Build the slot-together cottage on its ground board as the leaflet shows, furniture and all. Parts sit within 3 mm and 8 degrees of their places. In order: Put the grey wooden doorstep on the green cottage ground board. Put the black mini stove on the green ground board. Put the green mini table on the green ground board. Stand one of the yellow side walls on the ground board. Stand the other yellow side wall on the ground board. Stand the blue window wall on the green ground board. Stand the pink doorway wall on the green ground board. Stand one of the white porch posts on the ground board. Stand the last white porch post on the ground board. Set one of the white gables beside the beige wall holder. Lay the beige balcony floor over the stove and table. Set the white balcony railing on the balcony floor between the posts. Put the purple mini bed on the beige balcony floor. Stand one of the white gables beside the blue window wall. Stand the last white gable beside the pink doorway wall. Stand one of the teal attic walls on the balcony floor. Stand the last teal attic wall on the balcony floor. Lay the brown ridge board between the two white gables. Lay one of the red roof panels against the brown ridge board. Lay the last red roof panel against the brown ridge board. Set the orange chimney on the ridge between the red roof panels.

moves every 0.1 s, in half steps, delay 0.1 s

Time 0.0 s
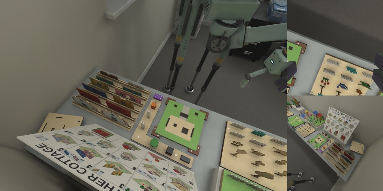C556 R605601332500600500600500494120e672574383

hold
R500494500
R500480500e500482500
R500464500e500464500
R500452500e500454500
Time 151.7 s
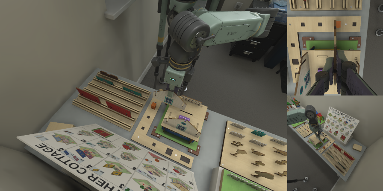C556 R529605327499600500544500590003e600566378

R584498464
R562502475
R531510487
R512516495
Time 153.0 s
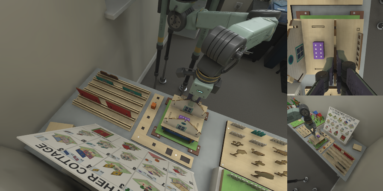C556 R543610321500600500544500590003e606570382

R500506500
R500506500
R500506500
R500506500
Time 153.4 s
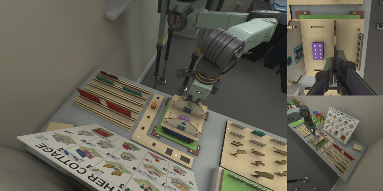C556 R543611321500600500544500590003e607571381

hold
R500504500
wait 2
R500504500500500500518
hold
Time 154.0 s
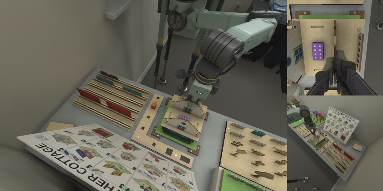C556 R543611321500600500544500590003e607571382

hold
hold
hold
hold
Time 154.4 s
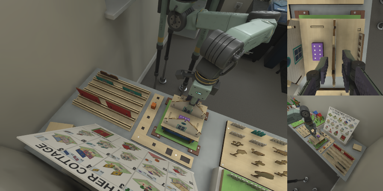C556 R543612321500600500544500590024e607571382

R500490500
R500474500
R500458500
R500452500
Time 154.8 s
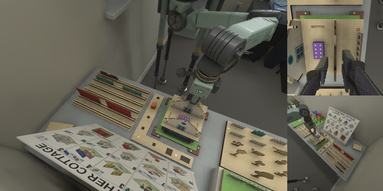C556 R543607321500600500544500590024e606569382

R494462502
R488478507
R468500518
R440520531
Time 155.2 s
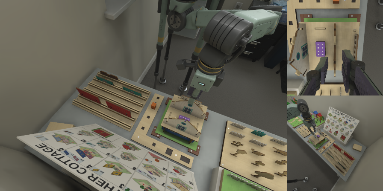C556 R540602323500600500544500590024e604566381

R419532543
R410536548e472496479
R407538554
R408536555
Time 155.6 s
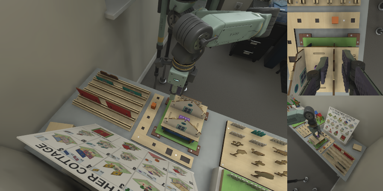C556 R522609333500600500544500590024e598566377

R412536557
R418536560
R417542563
R418546558
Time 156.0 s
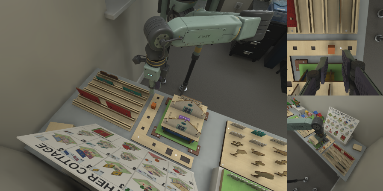C556 R504617345501600500544500590024e590566371

R417552553
R419554549
R428548541
R446538532
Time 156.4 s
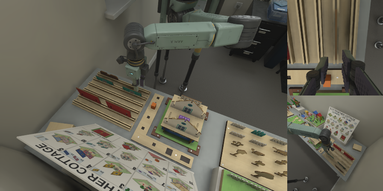C556 R487628355501600500544500590024e577568364

R465530521
R485526510
R496520501
hold
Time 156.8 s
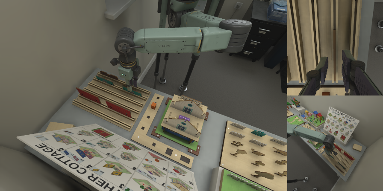C556 R483634358500600500544500590024e573570362

hold
hold
hold
R502516499
R502532499498498501500
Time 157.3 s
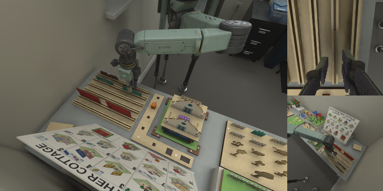C556 R483634358500600500544500590024e573570362

R500536500
R500528500
R500514500
hold
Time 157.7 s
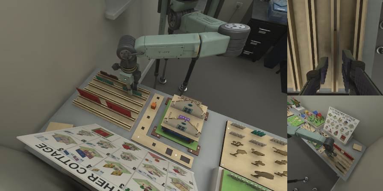C556 R483641358499600499543501590024e573573361

hold
R500500500
R500500500502500499476
hold
hold
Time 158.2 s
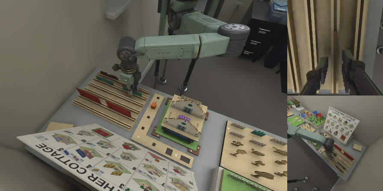C556 R483641358500600500543500590022e573573361

hold
hold
hold
hold
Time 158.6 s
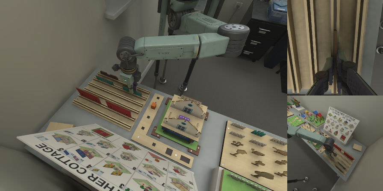C556 R483641358500600500543500590004e573573361

hold
R500498500
R500482500
R502464499498498501500
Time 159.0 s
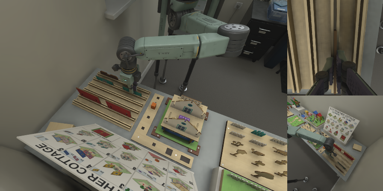C556 R483640358500600500543500590003e573572362

R508452494498486501500
R518452488500474500500
R536452475500466500500
R555454463500462500500
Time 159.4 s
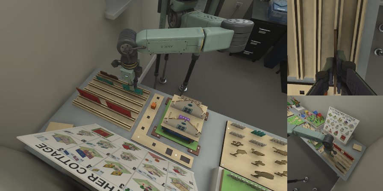C556 R486631356500600499532501595003e577567365

R564454452501462502500
R568450447500462500500e549496525
R565446447502462499500e540508517
R562442443502460499500e530498517
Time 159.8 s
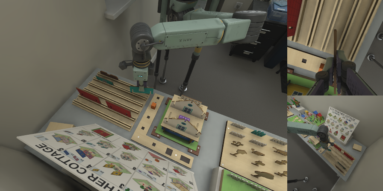C556 R499621346499600499504501600003e588566370

R564436442499460498500
R565436444499462498500
R569436443499460498500
R572438440500460500500
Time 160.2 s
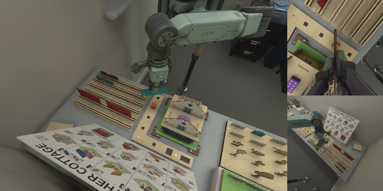C556 R512607334499600500476500597003e593561375

R574444442500462500500
R580448439499462498500
R578460441499462498500
R578468441499460498500
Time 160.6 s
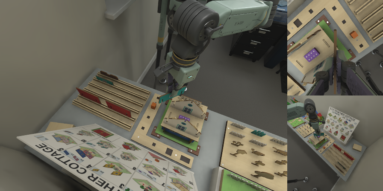C556 R528596322499600499450500587003e595557379

R576482445499460498500
R573498447499460498500
R564516455499462498500
R552532462500462500500
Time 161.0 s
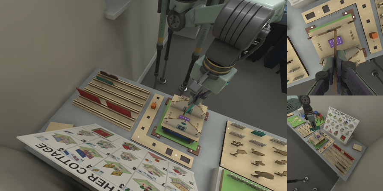C556 R544593311500600499427500569003e597557380

R538544474500462500500
R523550484499464498500
R512546493499474498500
R503534497500486500500
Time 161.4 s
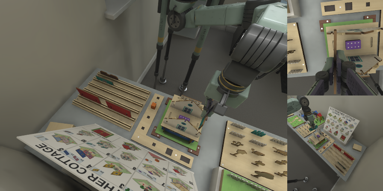C556 R551602306501600499412501547003e599560380

R500520500498494501500
hold
hold
hold
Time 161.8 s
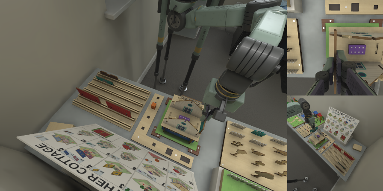C556 R551606306500600499410501543003e600561381

R497506500503502500500
R497512500
R497516500503500500500
R500514500
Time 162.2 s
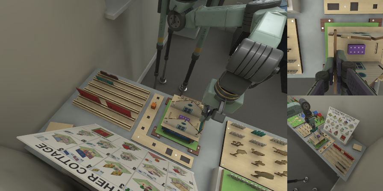C556 R551607306500600500410500544003e600562380

R501516502
R501518502
R500518500
R500516500
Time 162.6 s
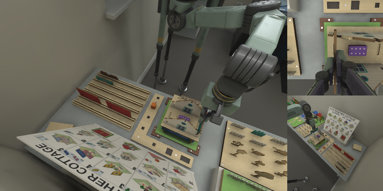C556 R551611306500600500410500544003e601563380

R500514500
R500512500
R500510500
R500510500
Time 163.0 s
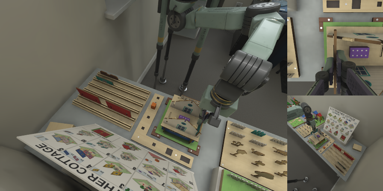C556 R551614306500600501410500544003e601565380

R500514500
R500516500
R500510500
R500504500
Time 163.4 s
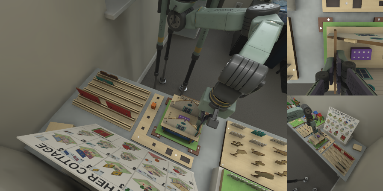C556 R551616306500600501410500544003e602566379

hold
hold
R500506500
R500512500
R502516499
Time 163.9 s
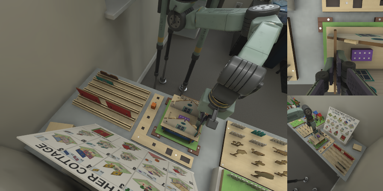C556 R551618306500600501410500544003e602566379

R502518499498500501500
R500516500
R498514501
R500508500
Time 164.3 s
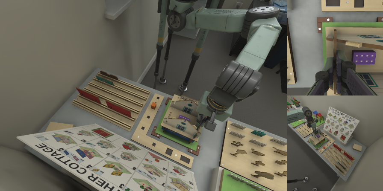C556 R551621306499600500410500544003e603568379

hold
hold
R500504500500500500518
hold
hold
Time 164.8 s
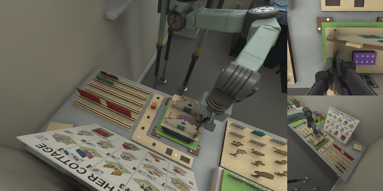C556 R551622306500600500410500544010e603568379

hold
hold
hold
R500490500
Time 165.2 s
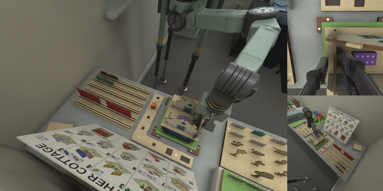C556 R551622306500600500410500544024e603568379

R500472500
R494454502500504500500
R484446508500512500500
R460454520500522500500
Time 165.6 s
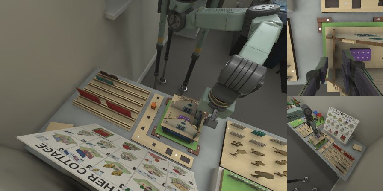C556 R550614306499600500412500547024e601565380

R428472536500530500500
R406490549502536499500
R401506553502538499500
R401514556500538500500
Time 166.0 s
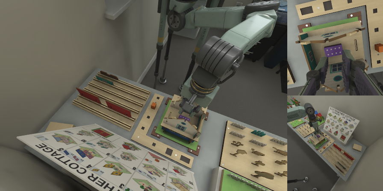C556 R532610315500600500426500567024e597562377

R405518558500536500500
R404518563500536500500
R407518564501536502500
R407518566501538502500
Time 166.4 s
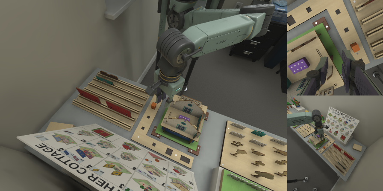C556 R513614328501600500446500584024e590563373

R410518567501538502500
R408518568500538500500
R411516565500538500500
R407518566501540502500
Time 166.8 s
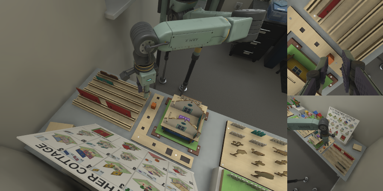C556 R493618342501600500471501596024e580564367

R410518564501538502500
R409518562500538500500
R409518562500538500500
R409520562501538502500
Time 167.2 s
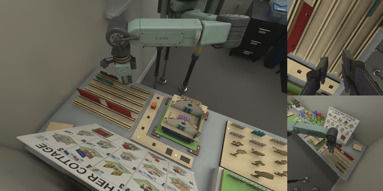C556 R474622355501600500499500600024e564565362

R409522565501538502500
R410524564500538500500
R410528564500538500500
R418528558501536502500
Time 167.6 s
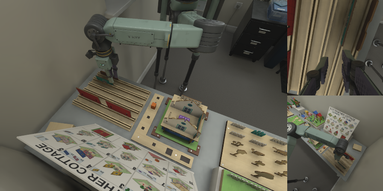C556 R455627369501600500527500596024e544568359

R431530549501532502500
R453528534498524501500
R478528518498514501500
R495520504
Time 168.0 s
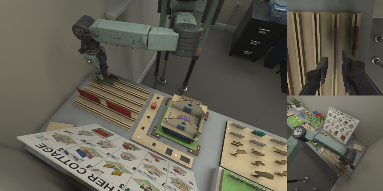C556 R445633376501600499543500590024e533571359

R502510499501500502500
R500502500
hold
hold
R500514497
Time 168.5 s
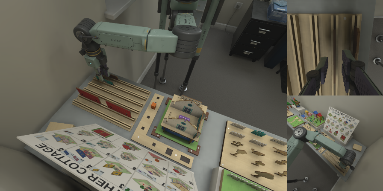C556 R445634376501600500543500590024e533572359

R500530497500500503500
R502536499
R500528500
R498514501
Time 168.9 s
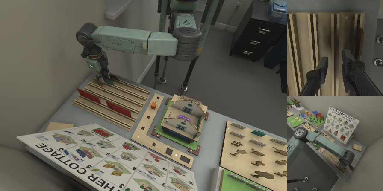C556 R445640376499600500543500590024e534575358

R500506500
hold
hold
R500500500500500500476
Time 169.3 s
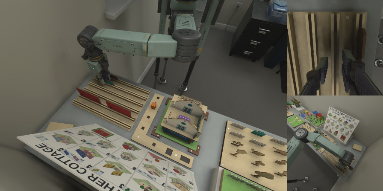C556 R445641376499600500543500590024e534576358

hold
hold
hold
hold
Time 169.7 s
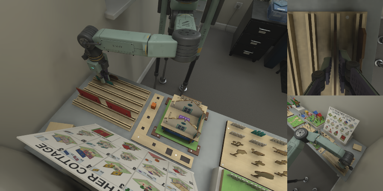C556 R445641376499600500543500590004e534576358

hold
hold
hold
R500496500
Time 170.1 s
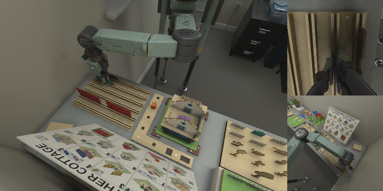C556 R445641376499600500543500590003e534576358

R500480500
R502464499500498500500
R509456492500486500500
R522458482500474500500
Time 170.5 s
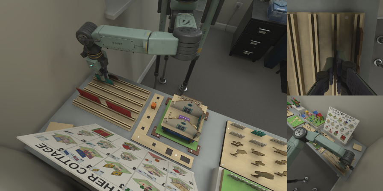C556 R445635375499600500540501592003e535572359

R541464468500466500500
R558472457500464500500
R569476448500462500500
R575478443502460499500
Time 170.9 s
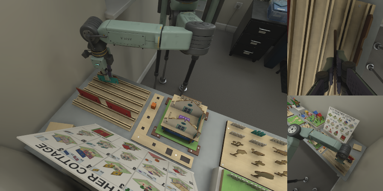C556 R456628367499600499516501599003e547568359

R577476442502460499500
R578474443499462498500
R578470443499462498500
R579468442500460500500
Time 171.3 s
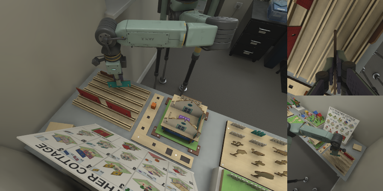C556 R473623355499600499487501599003e563564362

R582466440502460499500
R584468441500462500500
R584468441499462498500
R585468440499460498500
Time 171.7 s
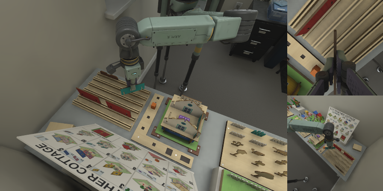C556 R490616343499600499460500592003e577561367

R588466437502460499500
R585468440500462500500
R584470441500462500500
R581470444499460498500
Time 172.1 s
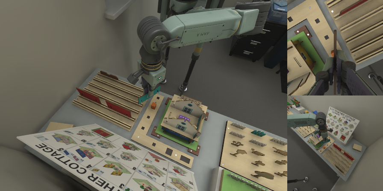C556 R508609330499600500435500576003e588559373

R573472447499462498500
R566474451499462498500e519496513
R555482457500462500500e513508503
R540490467500464500500e510520497
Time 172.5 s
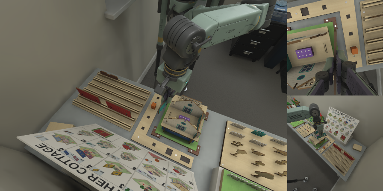C556 R522604320499600499417500555003e592558376

R522504482499474498500e507518496
R509514492499484498500
hold
hold
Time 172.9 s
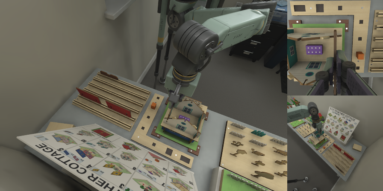C556 R525605318500600499410501544003e593561376

R498500501
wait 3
R501504502
R503506503501500502500
R503510503
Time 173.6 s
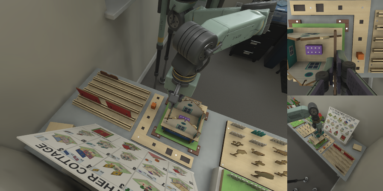C556 R525606318500600499410500544003e594561376

R500510500
R498514501
R498514501
R500516500
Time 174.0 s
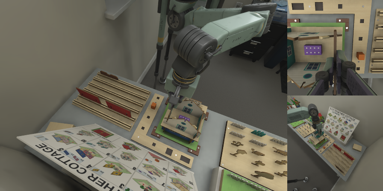C556 R525608318499600500410500544003e594562376

R500518500
R500520500
R500516500
R502514499
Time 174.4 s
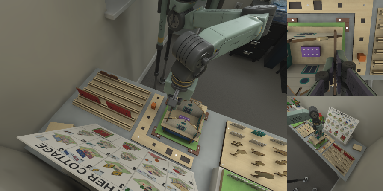C556 R525612318499600500410500544003e595564375

R500512500
R500510500
R500510500
R500512500
